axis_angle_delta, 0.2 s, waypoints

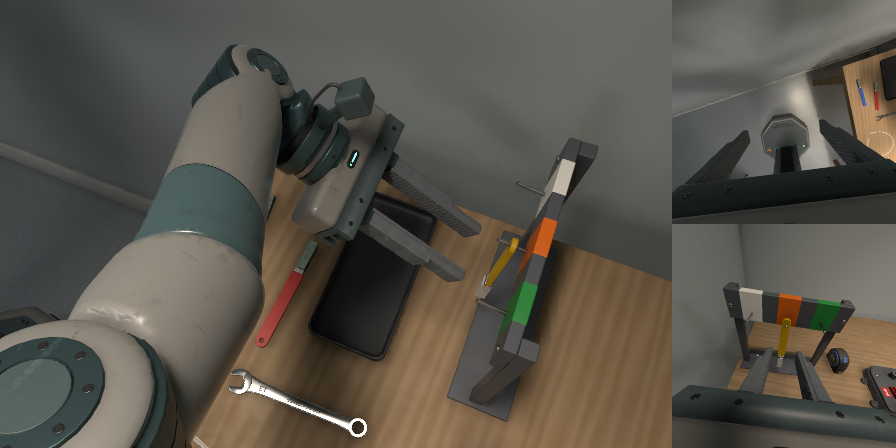R 579 -701 162, 14 -82 -55, -99 -17 0, 42. L 519 -60 411, 0 0 -100, 0 -100 0, 128. Camera 323 -740 732, 34 25 -91, 54 -84 -3

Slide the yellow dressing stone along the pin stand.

right position: 0.2 -0.9 -0.3
left position: 0.0 0.0 0.0; rotation: -0.70 -0.72 0.02 0.1
